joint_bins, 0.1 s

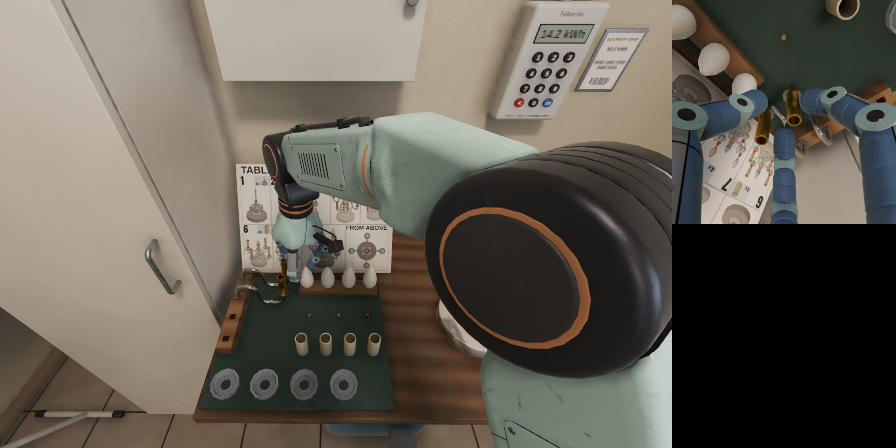R joints -32 22 81 -3 68 -79, 448 285 182, -1 4 -100, -37 93 4, 29, tips 0 -23 146, 19 11 147, -19 12 146. Torso joints 220. Base. Head 0 41. Camera 60 210 636, 75 0 -66, 0 -100 0

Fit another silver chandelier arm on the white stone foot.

126 136 120 129 128 122 52 128 128 128 128 128 128 128 128 128 128 128 128 128 128 128
